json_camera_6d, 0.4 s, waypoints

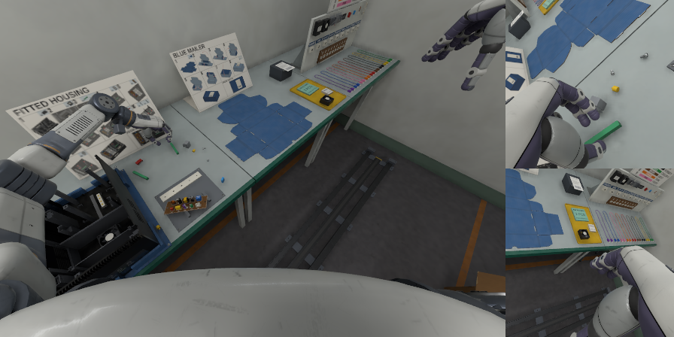R 391 -201 345, 0 58 81, 0 -81 58, 96, tips 15 -12 123, 21 106 124, 4 106 125, -13 107 122, -28 104 102. L -382 -118 733, 2 58 81, -83 47 -31, 26, tips 15 -27 124, 24 -68 125, 6 -67 126, -10 -41 66, -21 -39 60. Base. Head 0 54. Camera 614, 0 -58 -81
{"right": {"position": [0.391, -0.201, 0.345], "rotation": [-1.000, 0.000, 0.001, 0.001, -0.813, 0.583], "gripper": 0.096, "thumb": [0.015, -0.012, 0.123], "index": [0.021, 0.106, 0.124], "middle": [0.004, 0.106, 0.125], "ring": [-0.013, 0.107, 0.122], "little": [-0.028, 0.104, 0.102]}, "left": {"position": [-0.382, -0.118, 0.733], "rotation": [0.561, 0.664, -0.495, -0.827, 0.468, -0.311], "gripper": 0.026, "thumb": [0.015, -0.027, 0.124], "index": [0.024, -0.068, 0.125], "middle": [0.006, -0.067, 0.126], "ring": [-0.010, -0.041, 0.066], "little": [-0.021, -0.039, 0.060]}, "base": [0.000, 0.000, 0.000], "head": [0.001, 0.949]}

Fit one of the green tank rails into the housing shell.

{"right": {"position": [0.391, -0.201, 0.344], "rotation": [-1.000, 0.000, 0.001, 0.001, -0.813, 0.583], "gripper": 0.096, "thumb": [0.015, -0.012, 0.123], "index": [0.021, 0.106, 0.124], "middle": [0.004, 0.106, 0.125], "ring": [-0.013, 0.107, 0.122], "little": [-0.028, 0.104, 0.102]}, "left": {"position": [-0.384, -0.116, 0.780], "rotation": [0.608, 0.643, -0.466, -0.794, 0.494, -0.354], "gripper": 0.026, "thumb": [0.015, -0.027, 0.124], "index": [0.024, -0.068, 0.125], "middle": [0.006, -0.067, 0.126], "ring": [-0.010, -0.040, 0.066], "little": [-0.021, -0.039, 0.059]}, "base": [0.000, 0.000, 0.000], "head": [0.001, 0.948]}
